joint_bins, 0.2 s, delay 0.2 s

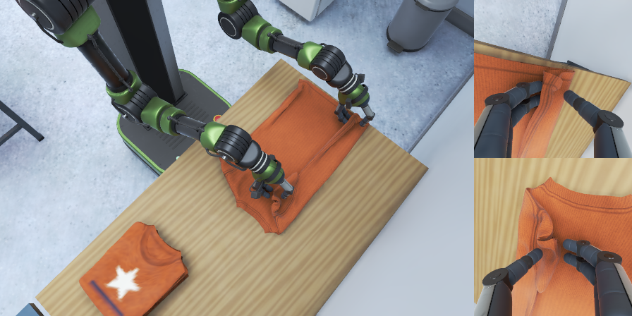R joints -11 9 104 4 -52 166, 645 -114 39, 37 0 -93, -87 -36 -35, 30, tips 0 -24 145, 12 23 146, -12 23 146. L joints 0 12 99 -10 -49 -164, 676 236 32, 37 0 -93, 91 21 37, 30, tips 0 25 146, 12 -23 147, -12 -23 147. Torso joints 529. Base. Camera 750 -406 1102, -23 26 -94, 74 67 1

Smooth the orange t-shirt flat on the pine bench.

129 135 122 131 113 128 57 128 128 128 128 128 128 128 128 128 127 136 122 128 112 125 58 128 128 128 128 128 128 128 128 128 128 128 128 128
